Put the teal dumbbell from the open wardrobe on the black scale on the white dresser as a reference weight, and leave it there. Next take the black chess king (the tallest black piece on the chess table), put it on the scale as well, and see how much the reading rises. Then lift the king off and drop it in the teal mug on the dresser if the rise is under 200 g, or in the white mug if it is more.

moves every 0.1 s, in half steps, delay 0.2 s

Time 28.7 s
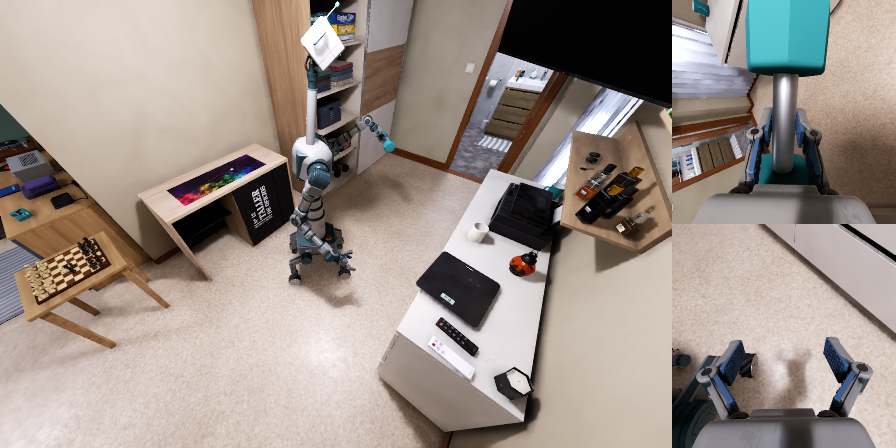C545 R529838482571568516521500402096e438754511 L599705681570567476430570491027e497715689

hold
L494482496
B501497497
B503491493
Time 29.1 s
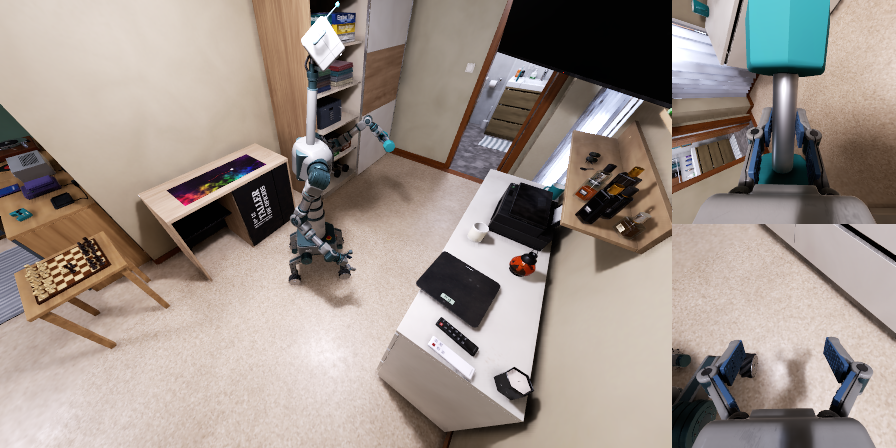C545 R529838482571568515521500402096e439753511 L599704681570567476430571491027e497715689

B506484488
B508477483
B510470479
B512464475
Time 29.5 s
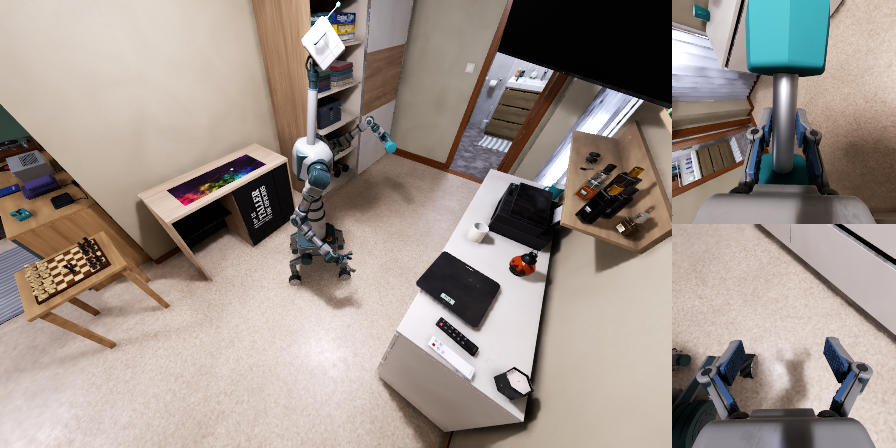C545 R529837478572568514519499402096e439753508 L603704676570567475430571492027e502715685

B514460470
B516455466
B517450463
B518445459
